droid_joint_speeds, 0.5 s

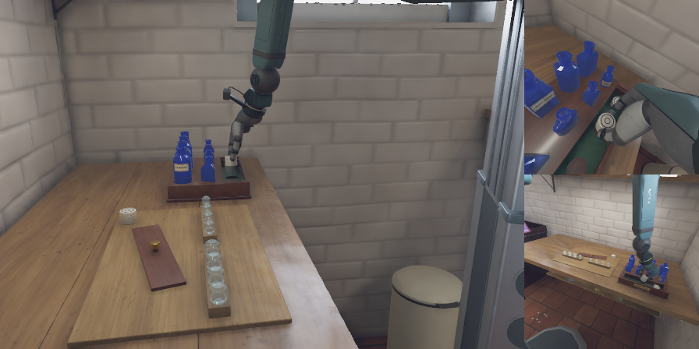R joints 30 84 83 -17 39, 558 -248 877, 17 34 -93, 48 -85 -22, 16, tips 15 25 125, 16 69 126, 6 44 67. Torso joints 947. Camera 145 840 1159, 28 -92 -28, -96 -29 0

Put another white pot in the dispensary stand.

[0.00, 0.12, -0.11, 0.00, 0.00, 0.98, 0.000, 0.000, 0.000, 0.000, 0.000, 0.000, 0.000, 0.000, 0.000, 0.000]
